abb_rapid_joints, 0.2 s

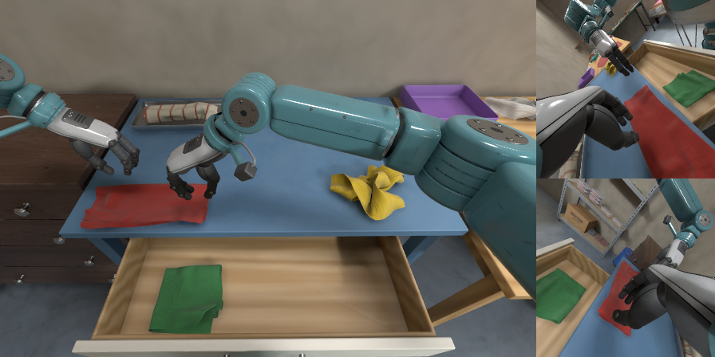R joints 90 5 -82 81 87 -57 -14, 484 135 887, 0 4 -100, 6 100 4, 22, tips 15 28 124, 21 65 126, 4 65 125. L joints 106 57 -104 73 135 -70 -81, 548 315 886, 0 -4 -100, -7 100 -4, 22, tips 15 -28 124, 21 -66 126, 4 -65 125. Torso joints 218. Base. Head 0 49. Camera 184 -1 1269, 66 0 -75, 0 -100 0
T_ROB_R: MoveAbsJ [90.5,4.7,-82.1,80.7,86.7,-56.6,-14.0], vmax, fine, tool0;
T_ROB_R: g_MoveTo 22.1;
T_ROB_R: Set_thumb [15.0,28.3,123.9];
T_ROB_R: Set_index [21.4,65.4,125.7];
T_ROB_R: Set_middle [4.1,65.4,125.0];
T_ROB_L: MoveAbsJ [105.7,56.7,-104.0,73.3,134.7,-70.0,-80.8], vmax, fine, tool0;
T_ROB_L: g_MoveTo 22.5;
T_ROB_L: Set_thumb [15.1,-27.9,124.3];
T_ROB_L: Set_index [21.3,-65.7,125.6];
T_ROB_L: Set_middle [3.9,-65.1,125.2];
Set_torso [218.5];
Set_base [0.0,0.0,0.0];
Set_head [0.1,48.7];

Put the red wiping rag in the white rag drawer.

T_ROB_R: MoveAbsJ [90.5,4.3,-82.1,80.2,86.7,-56.7,-14.1], vmax, fine, tool0;
T_ROB_R: g_MoveTo 22.7;
T_ROB_R: Set_thumb [15.1,27.9,124.3];
T_ROB_R: Set_index [21.4,66.1,125.1];
T_ROB_R: Set_middle [4.2,65.2,125.0];
T_ROB_L: MoveAbsJ [105.5,56.7,-103.9,72.8,134.9,-70.2,-81.3], vmax, fine, tool0;
T_ROB_L: Set_thumb [15.2,-27.3,124.0];
T_ROB_L: Set_index [21.3,-65.6,125.6];
Set_base [-1.0,25.7,0.0];
